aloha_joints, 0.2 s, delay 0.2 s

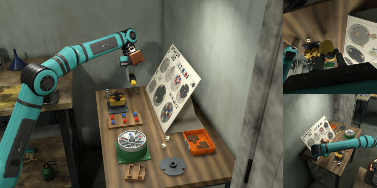R joints -52 30 62 -26 108 125, 633 586 107, 12 -52 -84, 97 24 0, 33. Camera 748 -791 826, -4 86 -51, 100 4 -2
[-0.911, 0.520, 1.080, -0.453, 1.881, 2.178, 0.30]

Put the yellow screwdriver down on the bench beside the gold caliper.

[-0.916, 0.531, 1.184, -0.460, 1.793, 2.223, 0.21]
